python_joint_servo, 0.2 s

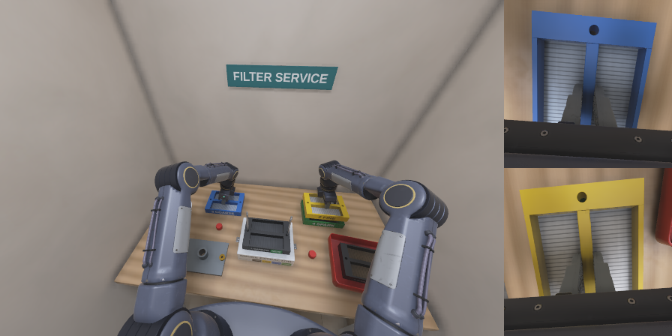R joints 11 56 16 66 -50 68 -69, 607 -285 871, 0 -21 -98, -100 -1 0, 13. L joints 1 63 2 64 -40 60 -67, 612 234 811, 0 21 -98, 100 1 0, 13. Torso joints 516. Base. Camera 59 10 1539, 75 10 -65, 13 -99 0
right.servo_j([0.193, 0.972, 0.278, 1.150, -0.869, 1.187, -1.211])
right.gripper.move(0.013)
left.servo_j([0.015, 1.106, 0.032, 1.117, -0.698, 1.042, -1.161])
left.gripper.move(0.013)
torso.move(0.516)
base.move(0.000, 0.000, 0.000)

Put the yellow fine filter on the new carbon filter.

right.servo_j([0.165, 0.899, 0.294, 1.139, -0.835, 1.272, -1.237])
right.gripper.move(0.007)
left.servo_j([0.015, 1.105, 0.033, 1.118, -0.698, 1.043, -1.161])
left.gripper.move(0.007)
